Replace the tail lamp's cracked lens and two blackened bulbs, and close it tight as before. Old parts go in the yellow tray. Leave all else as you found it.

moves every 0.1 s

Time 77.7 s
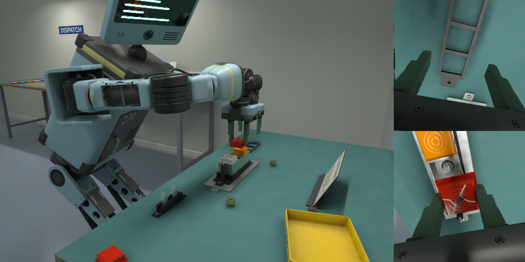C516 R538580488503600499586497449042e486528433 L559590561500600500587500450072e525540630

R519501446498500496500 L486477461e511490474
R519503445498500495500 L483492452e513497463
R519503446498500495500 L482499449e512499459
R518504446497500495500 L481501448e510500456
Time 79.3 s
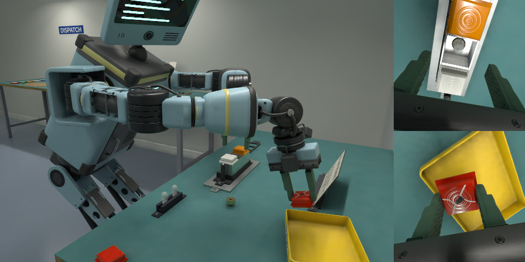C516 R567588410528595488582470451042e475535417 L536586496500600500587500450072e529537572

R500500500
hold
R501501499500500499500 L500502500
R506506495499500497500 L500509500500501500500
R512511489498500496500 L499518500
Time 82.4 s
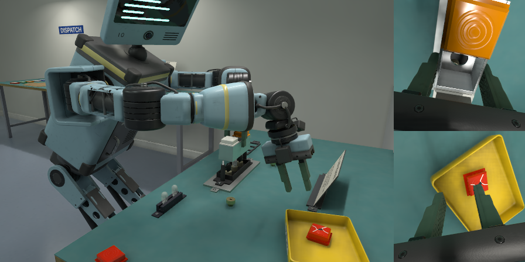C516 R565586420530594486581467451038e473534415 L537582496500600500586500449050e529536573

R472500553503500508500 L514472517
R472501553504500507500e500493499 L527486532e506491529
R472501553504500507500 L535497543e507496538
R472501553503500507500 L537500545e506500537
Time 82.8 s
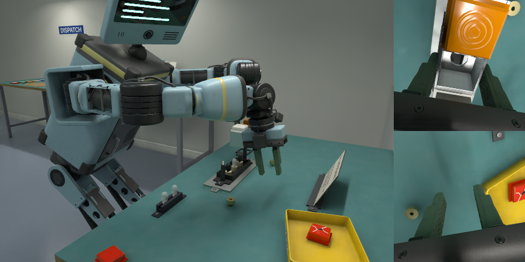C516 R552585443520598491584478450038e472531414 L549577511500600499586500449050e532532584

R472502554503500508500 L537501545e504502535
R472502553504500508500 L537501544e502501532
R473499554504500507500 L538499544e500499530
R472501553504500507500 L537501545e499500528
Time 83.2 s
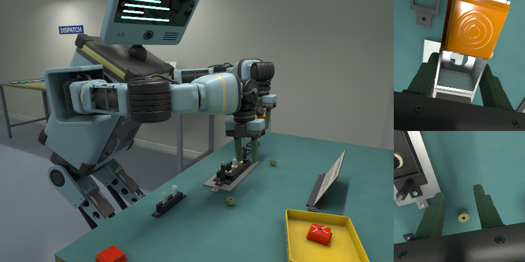C516 R541586463510599495585488449038e475530418 L563577529500600500586500449050e532533599

R473503551504500507500 L537500544
R473507550503500508500 L537500544
R480512538503500506500 L533508540
R490518520 L529522535
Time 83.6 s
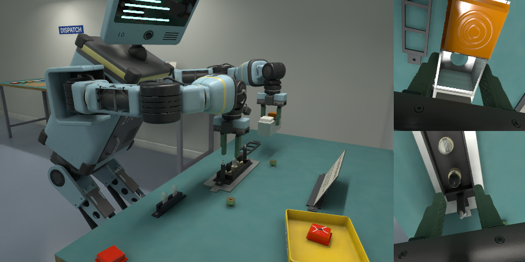C516 R529590484500600500586500449038e481532424 L580580550500600499586500449050e531534608

R496517507 L520536523
R499509501 L509546510e499518505
L502544502
L500532499
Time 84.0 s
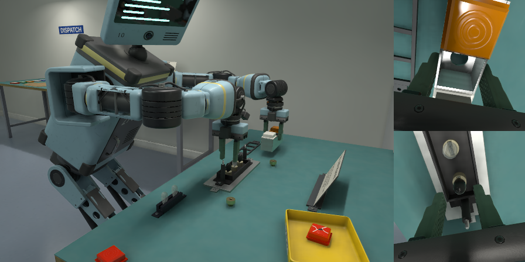C516 R529593485500600500586500449038e481535425 L584599555500600500586500449050e531541611

L500520499
L499513499
L499508500
L500503500
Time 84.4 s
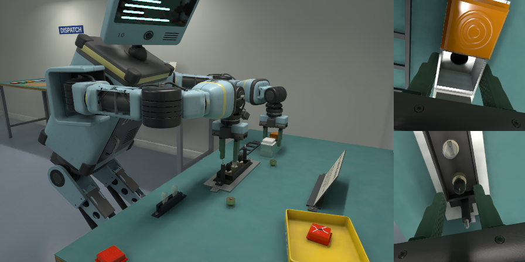C516 R529593485500600500586500449038e481535425 L584604555500600500586500449050e531545610

hold
hold
R501509501
R501518501
R500521500
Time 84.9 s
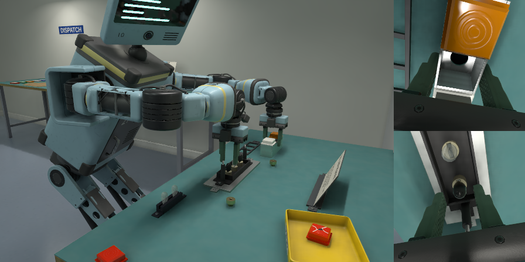C516 R529597485500600500586500449038e482537425 L584604555500600500586500449050e531545610

R500518500
R500511500e500502500
hold
hold
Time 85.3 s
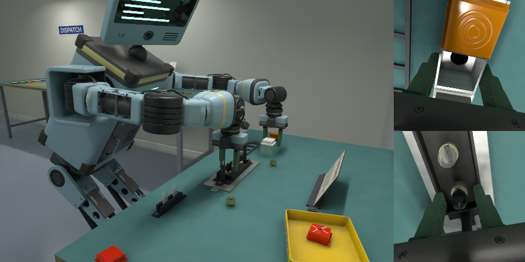C516 R529602485500600500586500449038e482539425 L584604555500600500586500449050e531545610

hold
R500500500500500500475
hold
hold
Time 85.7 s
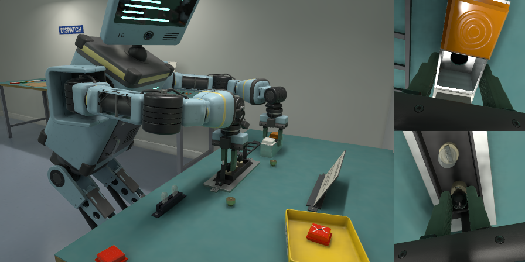C516 R529602485500600500586500449018e482539425 L584604555500600500586500449050e531545610

hold
hold
R500500500500500500493
R500500500500500500504
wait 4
R500496500
R500492500
R500486500
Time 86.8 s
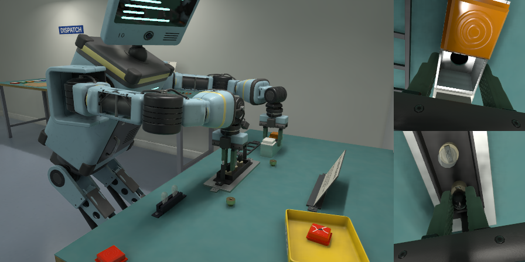C516 R529602485500600500586500449018e482539425 L584604555500600500586500449050e531545610

R500480500
R500480500
R500482500
R501479499
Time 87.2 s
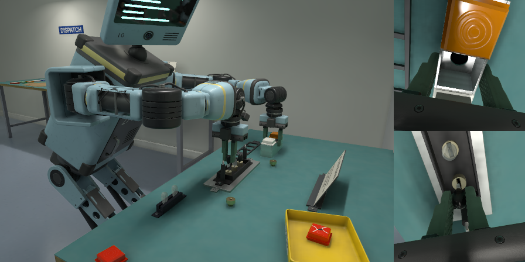C516 R529594485500600500586500449018e481535425 L584604555500600500586500449050e531545610

R502476495
R509476480498500498500
R515479463496500495500e487484486
R520487452496500492500
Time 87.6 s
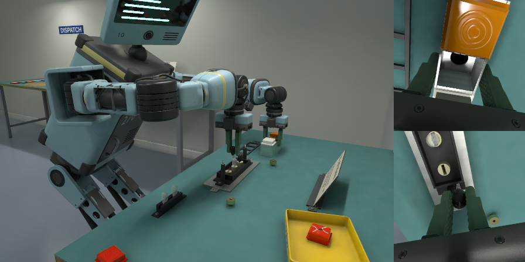C516 R533583476504600497586495449018e478529422 L584604555500600500586500449050e531545610

R522497447496500491500
R522502445495500492500
R523500445495500492500
R523499446495500491500
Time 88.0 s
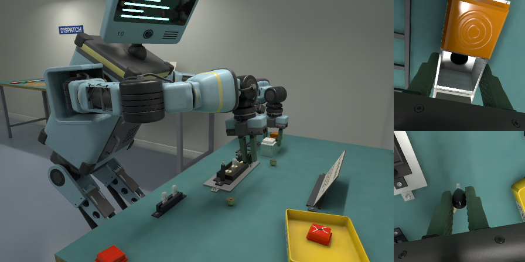C516 R543582453517598491584481450018e471529414 L584604555500600500586500449050e531544610

R522499446495500491500e487500488
R522499446495500492500e488500490
R522499446495500492500e490501492
R523499446495500491500
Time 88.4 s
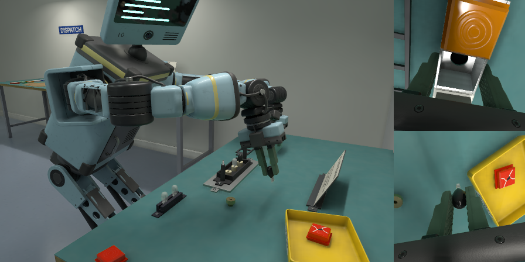C516 R552582432528595485581468451018e466530409 L584604555500600500586500449050e531545610

R523499446495500491500
R522499446496500491500
R522501446496500491500
R521506449495500491500
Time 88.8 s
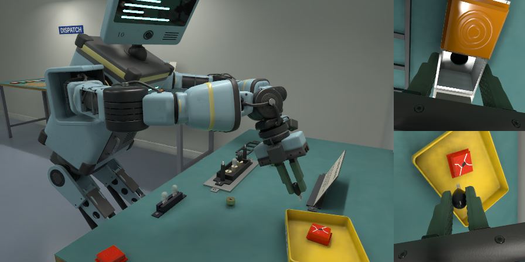C516 R564582405541588478576453454018e465533408 L584604555500600500586500449050e531545610

R519511456496500492500
R512518473497500495500
R505521490e503508502
R502514499e501503501
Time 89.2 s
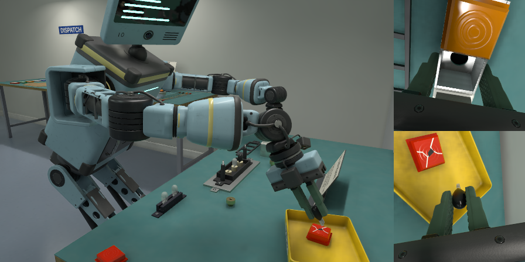C516 R569589391548584474572445457018e466538409 L584604555500600500586500449050e531545610

hold
hold
hold
hold
hold
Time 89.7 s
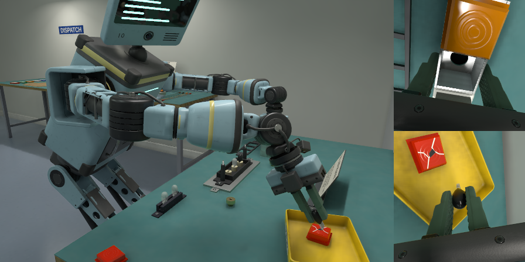C516 R569590392548584474572445457018e466538409 L584604555500600500586500449050e531545611

R505510501501500500500
R510521501501500501500
R514528502501500501500
R514529501501500500500
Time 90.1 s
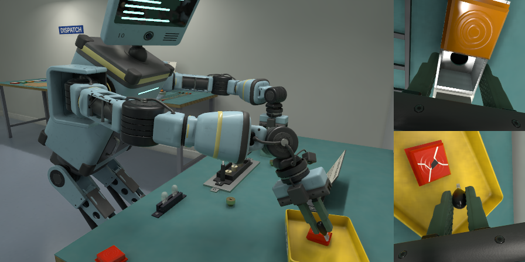C516 R574599392547585476572447456018e471542414 L584604555500600500586500449050e531545611

R509525501501500500500
R503517500
R501508500
R500503500
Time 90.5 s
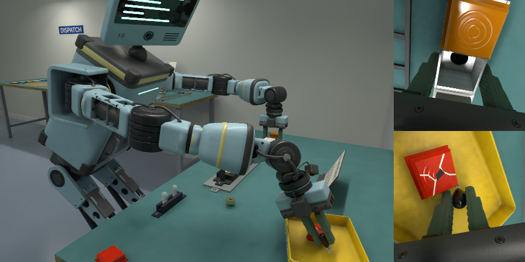C516 R576605392547585476572447455018e475547418 L584604555500600500586500449050e531545611

hold
hold
R500501500500500500514
hold
hold
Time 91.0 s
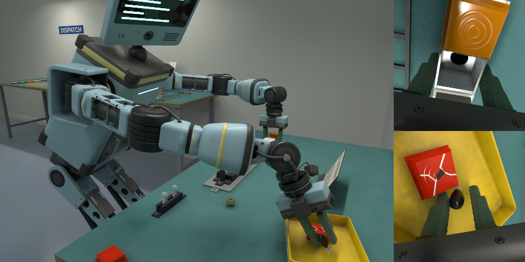C516 R576606392547585476572447455032e475547418 L584604555500600500586500449050e531545611

hold
R500497500
R500487500
R498475501500500501506
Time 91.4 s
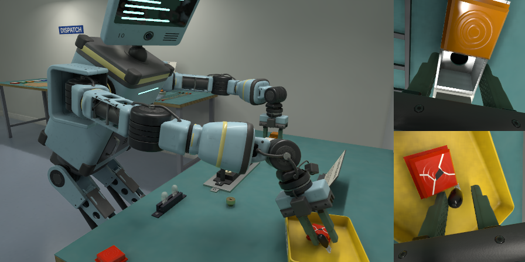C516 R576603392547585476572447455032e474546417 L584604555500600500586500449050e531545611

R489466506501500502500e487478486
R478464514502500503500
R464476521503500506500
R454493527504500508500
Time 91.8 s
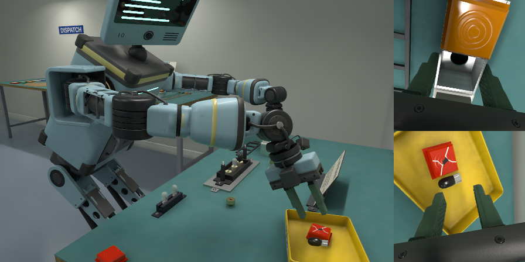C516 R566590398543588478575452454038e466537409 L584604555500600500586500449050e531545610

R449501530504500508500e466491477
R448501532504500509500
R447501533505500509500
R446502532505500509500
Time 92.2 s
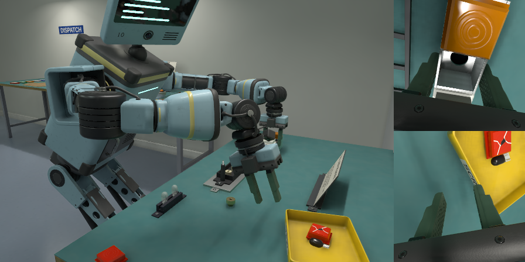C516 R543590412532593484580464452038e452534400 L584604555500600500586500449050e531545610

R446502532505500509500
R447502533505500509500e475497490
R447502533505500509500e478496492
R447501533505500510500e480499493
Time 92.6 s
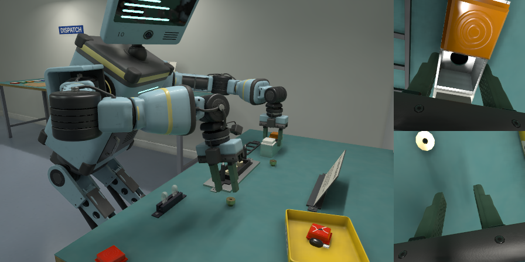C516 R522590424521597489583476450038e441533395 L584604555500600500586500449050e531545610

R446501533505500510500e481500494
R446501533505500509500e483499496
R447501532505500509500
R450502530505500509500
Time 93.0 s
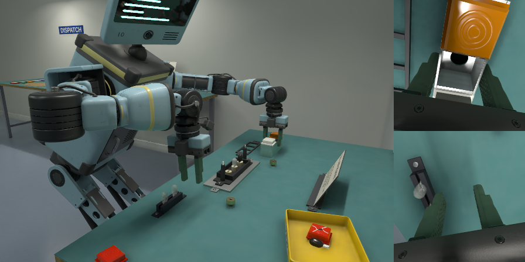C516 R496590440507600496586492449038e433533393 L584604555500600500586500449050e531545610

R463507523503500507500
R478512514502500504500
R490510506
R497504502501500501500
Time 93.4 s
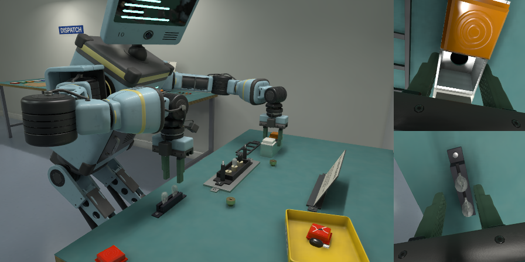C516 R485594446500600499586499449038e430535392 L584604555500600500586500449050e531545610

hold
hold
R502509500
R504518499
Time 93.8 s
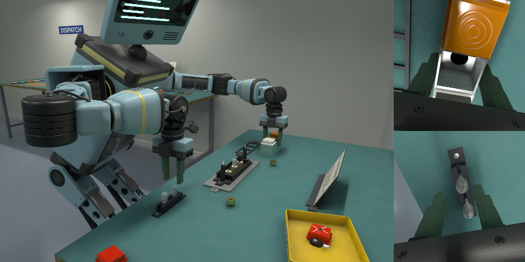C516 R485596446500600500586500449038e430536392 L584604555500600500586500449050e531545610

R503521499500499500500
R501519500
R500511500
R500504500
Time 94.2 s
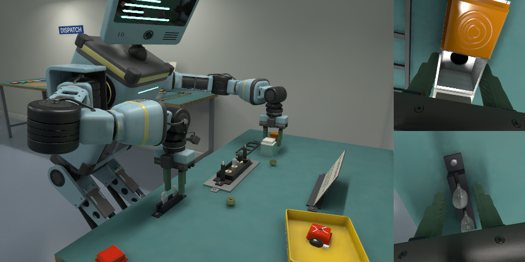C516 R485603446500600500586500449038e431539393 L584604555500600500586500449050e531545610

hold
hold
R500500500500500500475
hold
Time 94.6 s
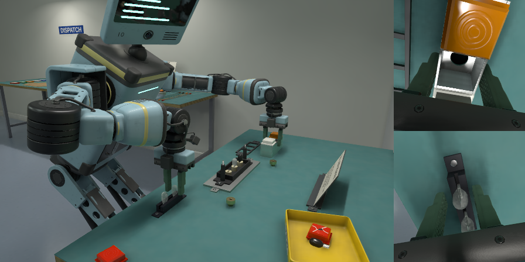C516 R485603446500600500586500449028e431539393 L584604555500600500586500449050e531545610

hold
hold
hold
R500500500500500500493
R500500500500500500504
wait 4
R500490500e499492499
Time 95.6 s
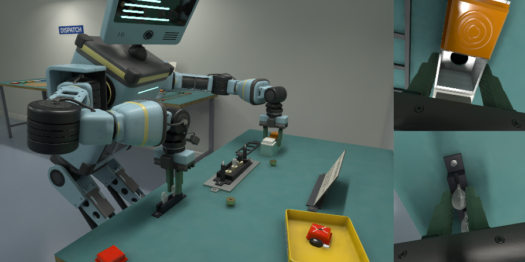C516 R485603446500600500586500449018e431539393 L584604555500600500586500449050e531545610

R500478500
R501463501
R505455504
R517462515
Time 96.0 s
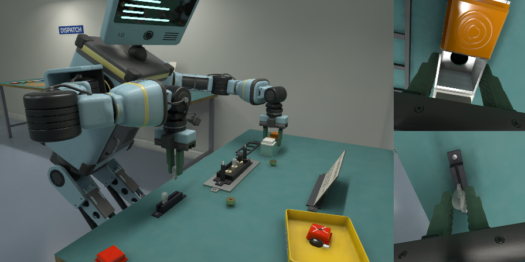C516 R487587448500600500586500449018e432533393 L584604555500600500586500449050e531545610

R531475528
R540487536e556487521
R543496538e555489525
R544500539
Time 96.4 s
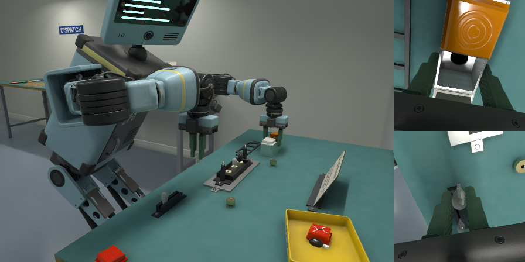C516 R504582463499600500586501449018e454527402 L584604555500600500586500449050e531545610

R544501539500501499500
R544500539
R542503537
R536516532e532505533
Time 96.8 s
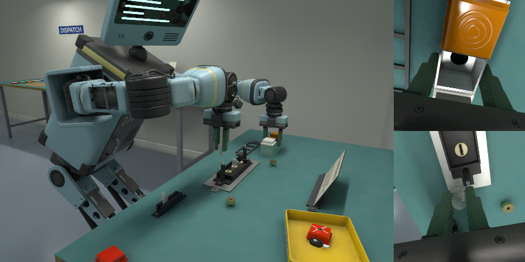C516 R523583480499600499586500449018e475528418 L584604555500600500586500449050e531545610

R528528525
R516530514
R505527503
R500516499
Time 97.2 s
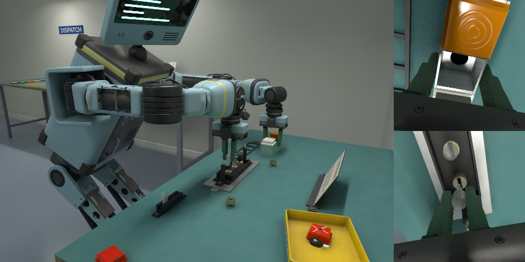C516 R529595485500600499586500449018e482533426 L584604555500600500586500449050e531545610

R500505499
hold
hold
R500507499
R500513499
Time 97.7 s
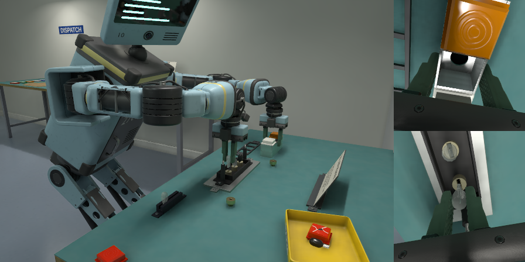C516 R529596485500600500586500449018e482534425 L584604555500600500586500449050e531545610

R500514499
R500510500
R500506500
hold
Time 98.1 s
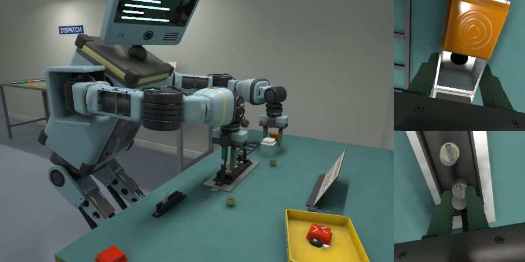C516 R529601485500600500586500449018e482537425 L584604555500600500586500449050e531545610

hold
hold
R501504499
R500509499
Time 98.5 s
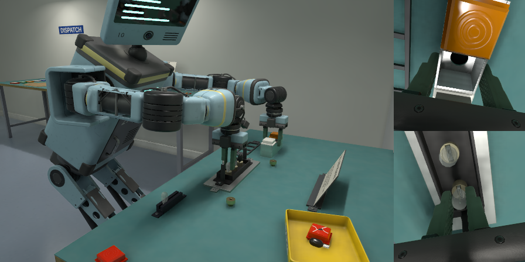C516 R529602485500600500586500449018e482537425 L584604555500600500586500449050e531545610

R500512500
R500514499
R500518499
R500522499
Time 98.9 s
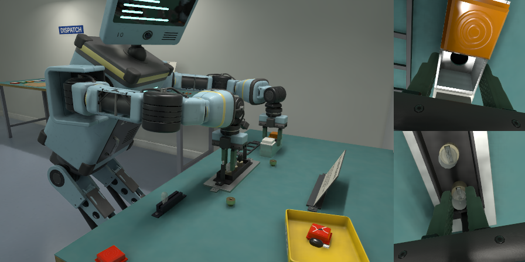C516 R529602485500600500586499449018e482538426 L583604555500600500586500449050e531545610

R499523499e501508502
hold
hold
hold
hold
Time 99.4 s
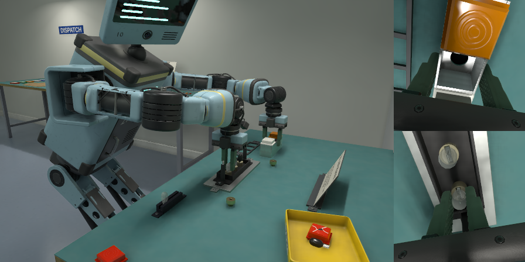C516 R529602485501600499586499449018e482538426 L583604555500600500586500449050e531545610

R499515499
R499507499
R499502500
R499499500
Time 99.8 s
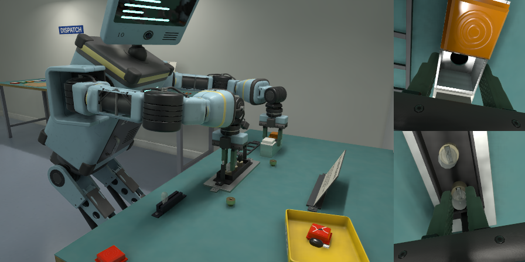C516 R529602485500600500586500449018e482538426 L584604555500600500586500450050e531545610

R499498500
hold
hold
hold
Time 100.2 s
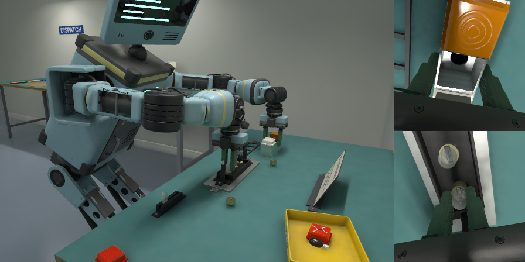C516 R529602485500600500586500449018e482538425 L584604555500600500586500449050e531545610

R499499500500500501518
hold
R500500500500500500500
hold
R500499500
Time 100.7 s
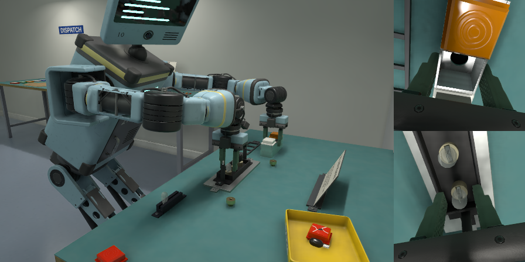C516 R529602485500600500586500449036e482538426 L584604555500600500586500449050e531545610

R500490500
R500479501
R503468506500500500503e504482506
R508463513e508478513
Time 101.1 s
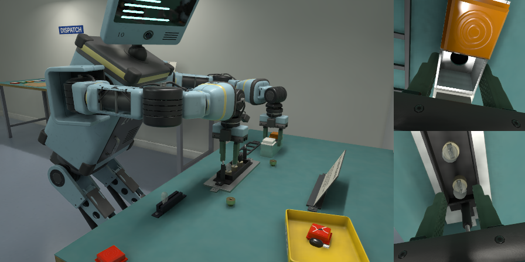C516 R529594486500600500586500449039e482533426 L584604555500600500586500449050e531545610

R517473527
R523489539
R525503542
R522510537
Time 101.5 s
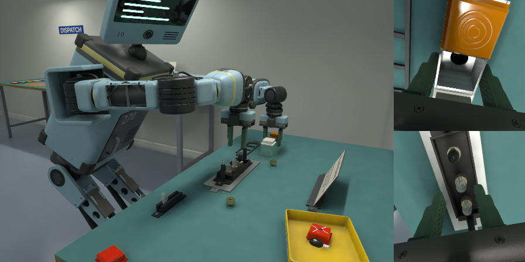C516 R538587501499600500586500449039e490530441 L584604555500600500586500449050e531545610

R514516523
R506518509e504507510
R501513501
hold
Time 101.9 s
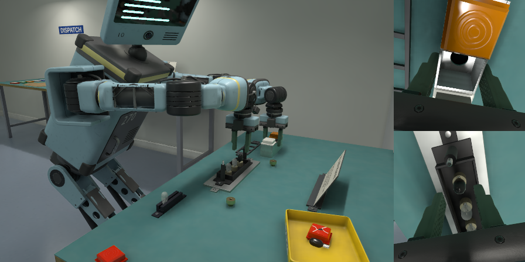C516 R542593507500600500586500449039e493534449 L584604555500600500586500449050e531545610

hold
hold
R501509500
R501518500
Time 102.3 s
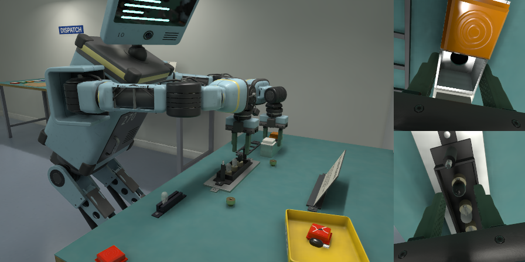C516 R542596507500600500586500449039e493534448 L584604555500600500586500449050e531545610

R501520500
R500518500
R500511500
hold
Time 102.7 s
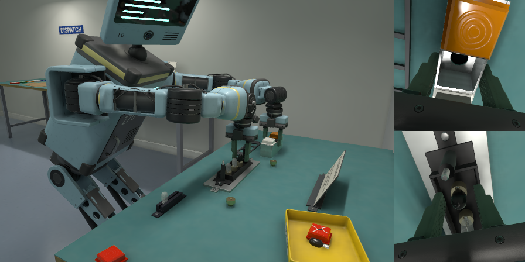C516 R542602507500600500586500449039e493539449 L584604555500600500586500449050e531545610

hold
R500500500500500500474
hold
hold
hold
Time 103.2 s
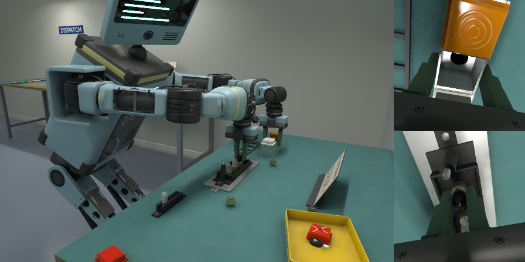C516 R542602507500600500586500449018e493539449 L584604555500600500586500449050e531545610

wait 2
R500496500500500500493
R500492500500500500504
R500486500
R501480500
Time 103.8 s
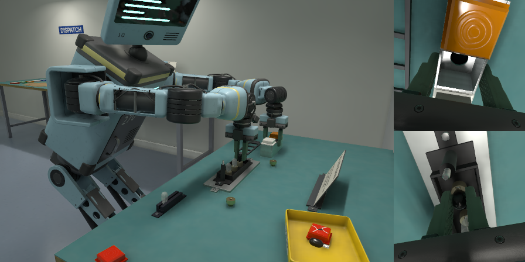C516 R542600507500600500586500449018e493538448 L584604555500600500586500449050e531545610

R500480500
R500482500e500487500
R500478498e500485500
R501474494e497485495
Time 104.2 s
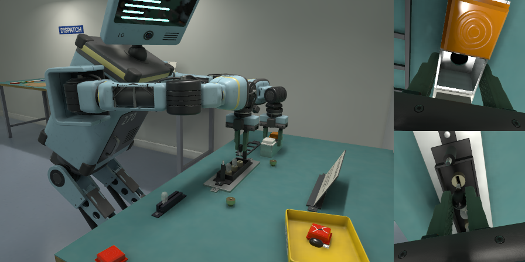C516 R542591507500600500586500449018e493532448 L584604555500600500586500449050e531545610

R505476476499500497500
R509481456497500494500
R512489443496500493500
R512496439495500493500e482495466
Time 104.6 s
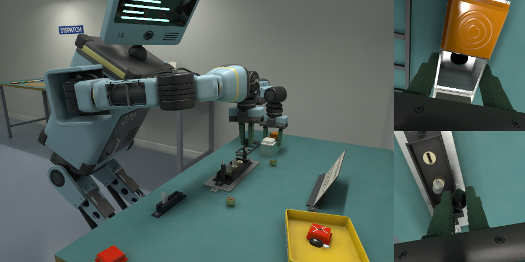C516 R546582490508600496585491449018e488528437 L584604555500600500586500449050e531545610

R512500439495500493500e481496468
R512500439495500492500e481499470
R513500438495500492500e479500471
R512499439495500493500e479501474
